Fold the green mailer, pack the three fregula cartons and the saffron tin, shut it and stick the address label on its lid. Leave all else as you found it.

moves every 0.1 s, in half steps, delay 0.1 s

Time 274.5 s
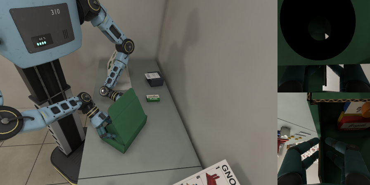C541 R482653345571560462549497587020t518479630i519515629m481517630r481482630e409586306 L509651390589509455545502589000t518509628i519495627m481495628r481509629e485589459

Rt500500501r500498501
hold
Ri500502500
Rt500501500m500501500 Li500513494r500480488
Ri500501500
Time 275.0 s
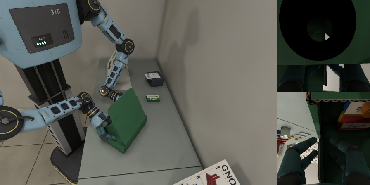C541 R482653345571560462549497587028t519478631i519522631m481522631r481478631e409586306 L509651390589509455545502589000t518509628i519496627m481495628r481509629e485589459

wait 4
R496498498
hold
hold
R497500500
hold
R491494504
R477482512
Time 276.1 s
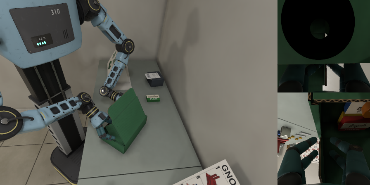C541 R481653345571560462549497587028t519478631i519522631m481522631r481478631e409586306 L509651390589509455545502589000t518509628i519496627m481495628r481509629e485589459

R463470518 Li500512493r500479487
R457466520
R457464520e495496494
R456466521
